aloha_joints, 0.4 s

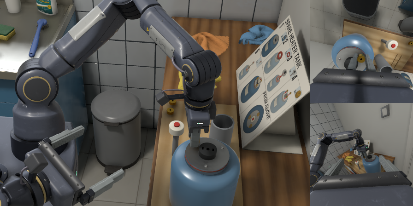R joints 5 -34 -12 143 67 56 81, 299 -138 1173, 63 77 -14, 74 -64 -21, 110. L joints 18 47 59 89 124 -84 -119, 488 107 987, 0 0 -100, -15 99 0, 24. Torso joints 504. Base. Camera 448 -664 1773, -6 75 -66, 100 10 2
[0.312, 0.826, 1.024, 1.553, 2.168, -1.462, -2.084, 0.22, 0.091, -0.596, -0.213, 2.493, 1.175, 0.972, 1.406, 1.00, 0.504, 0.000, 0.000, 0.000]

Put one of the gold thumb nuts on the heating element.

[0.317, 0.831, 1.021, 1.561, 2.163, -1.453, -2.083, 0.00, 0.091, -0.596, -0.213, 2.493, 1.175, 0.972, 1.406, 1.00, 0.504, 0.000, 0.000, 0.000]
